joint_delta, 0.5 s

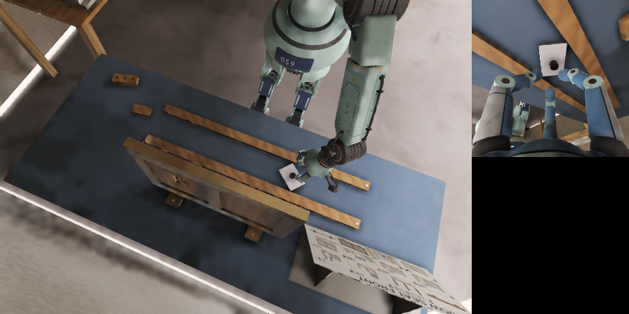R joints -26 51 94 -23 38 117, 458 180 95, -2 -23 -97, 31 -93 21, 31, tips 0 -24 146, 20 12 147, -21 12 146. Torso joints 301. Base. Camera 871 76 1026, -36 -13 -92, -39 92 3

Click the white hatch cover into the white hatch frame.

R580490558676359409499i500500500m500500500 B500500500
